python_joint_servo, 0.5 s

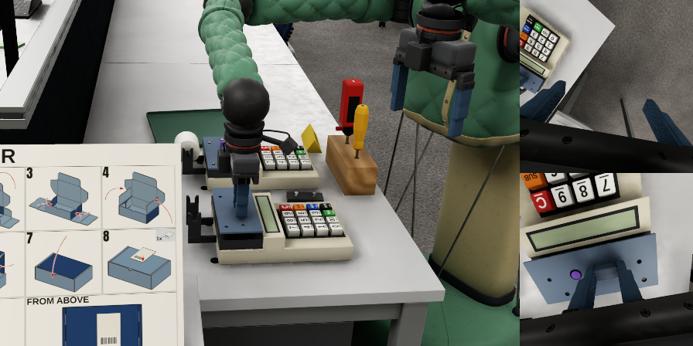R joints 92 8 -99 75 -86 82 -88, 847 168 88, 0 0 -100, 42 91 0, 29. L joints 110 67 -91 103 -79 105 -142, 715 466 354, 0 0 -100, 0 100 0, 110. Torso joints 523. Base. Camera 1479 1145 711, -51 -74 -43, -84 55 5
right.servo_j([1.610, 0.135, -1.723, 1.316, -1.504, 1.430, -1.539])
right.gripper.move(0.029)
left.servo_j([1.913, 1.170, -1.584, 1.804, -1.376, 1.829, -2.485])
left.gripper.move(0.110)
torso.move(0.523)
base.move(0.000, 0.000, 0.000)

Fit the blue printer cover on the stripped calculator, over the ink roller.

right.servo_j([1.594, 0.132, -1.731, 1.311, -1.515, 1.417, -1.538])
right.gripper.move(0.019)
